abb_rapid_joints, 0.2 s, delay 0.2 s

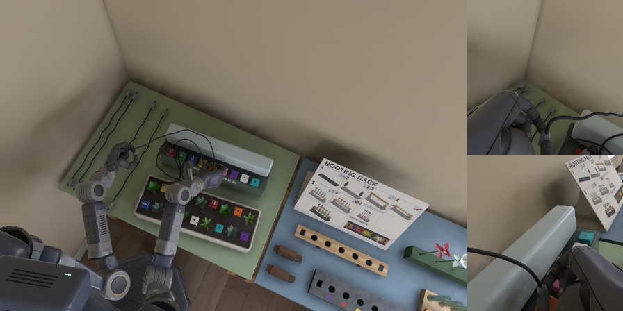R joints -42 27 29 79 -52 -57 108, 641 -112 148, 71 25 -66, 34 -94 0, 3, tips 18 33 107, 19 57 108, 6 45 63, -10 43 56, -22 42 51. L joints -80 44 96 120 -13 -56 28, 525 151 241, 60 -51 -61, -64 -76 0, 2, tips 18 -34 106, 18 -58 108, 7 -45 63, -10 -43 56, -22 -42 51. Torso joints 626. Base. Camera 200 -272 1477, 36 7 -93, 40 -91 8
T_ROB_R: MoveAbsJ [-42.4,26.7,29.2,78.8,-52.1,-56.8,108.4], vmax, fine, tool0;
T_ROB_R: g_MoveTo 2.7;
T_ROB_R: Set_thumb [17.9,33.5,106.5];
T_ROB_R: Set_index [18.6,57.1,108.3];
T_ROB_R: Set_middle [6.3,45.3,62.8];
T_ROB_R: Set_ring [-10.0,43.1,55.6];
T_ROB_R: Set_little [-21.9,41.9,50.7];
T_ROB_L: MoveAbsJ [-80.0,44.1,95.5,120.3,-12.8,-56.2,27.6], vmax, fine, tool0;
T_ROB_L: g_MoveTo 2.4;
T_ROB_L: Set_thumb [17.8,-33.9,106.4];
T_ROB_L: Set_index [18.4,-57.8,107.7];
T_ROB_L: Set_middle [6.6,-44.9,62.6];
T_ROB_L: Set_ring [-10.1,-43.0,55.9];
T_ROB_L: Set_little [-21.9,-42.2,50.8];
Set_torso [626.2];
Set_base [0.0,0.0,0.0];

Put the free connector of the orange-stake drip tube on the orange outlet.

T_ROB_R: MoveAbsJ [-43.1,27.0,30.9,76.5,-53.5,-54.8,109.9], vmax, fine, tool0;
T_ROB_R: g_MoveTo 0.0;
T_ROB_R: Set_thumb [18.7,41.4,101.9];
T_ROB_R: Set_index [20.3,48.9,103.4];
T_ROB_R: Set_middle [6.3,45.3,62.9];
T_ROB_R: Set_ring [-10.2,43.4,55.4];
T_ROB_R: Set_little [-21.5,41.9,50.6];
T_ROB_L: MoveAbsJ [-79.9,44.2,95.4,120.2,-12.9,-56.2,27.6], vmax, fine, tool0;
T_ROB_L: g_MoveTo 0.0;
T_ROB_L: Set_thumb [19.1,-42.1,102.3];
T_ROB_L: Set_index [20.5,-49.7,103.0];
T_ROB_L: Set_middle [6.7,-45.0,62.6];
T_ROB_L: Set_ring [-10.3,-43.3,55.8];
T_ROB_L: Set_little [-21.3,-41.7,51.2];
Set_base [-0.1,0.0,0.0];
